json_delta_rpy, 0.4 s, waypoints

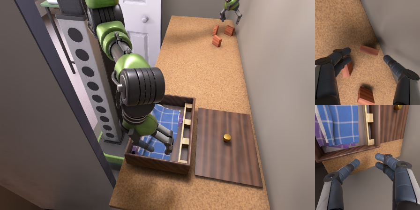R 302 -495 973, 44 1 -90, 90 0 44, 36, tips 0 -27 146, 12 26 146, -12 26 147. L 576 546 921, 21 27 -94, 87 -49 5, 76, tips 0 47 146, 12 -46 147, -12 -46 146. Base. Camera 354 -759 1451, -14 66 -74, 98 20 0

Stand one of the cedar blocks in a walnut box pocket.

{"right": {"position": {"x": -0.2, "y": -0.5, "z": -0.2}, "rotation": {"roll": 0.1, "pitch": 0.0, "yaw": 0.0}, "grip": 0.29, "thumb": {"thumb_x": 0.0, "thumb_y": -0.2, "thumb_z": 0.0}, "index": {"index_x": 0.0, "index_y": 0.1, "index_z": -0.1}, "middle": {"middle_x": 0.0, "middle_y": 0.1, "middle_z": -0.1}}, "left": {"position": {"x": 1.2, "y": 4.3, "z": -12.0}, "rotation": {"roll": 0.4, "pitch": -0.2, "yaw": 0.6}, "thumb": {"thumb_x": 0.0, "thumb_y": -0.2, "thumb_z": 0.0}, "index": {"index_x": 0.0, "index_y": -0.3, "index_z": 0.0}, "middle": {"middle_x": 0.0, "middle_y": 0.1, "middle_z": -0.1}}, "base": {"forward": 0.1, "left": -0.9, "turn_left": 0.0}}
